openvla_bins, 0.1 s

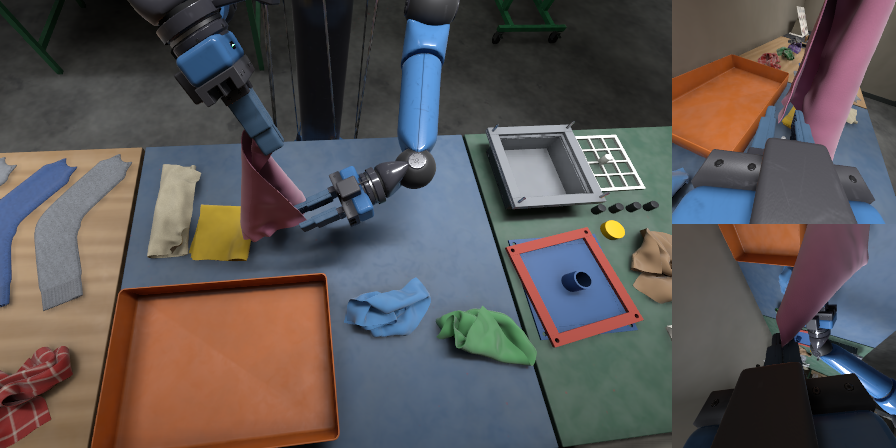R -86 -109 392, 45 70 56, -11 -58 81, 6. L -60 -13 564, -92 40 4, -36 -87 34, 25. Base. Camera 704, 6 -39 -92

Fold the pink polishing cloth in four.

128 128 128 128 128 128 1 128 128 128 128 128 128 69 128 128 128
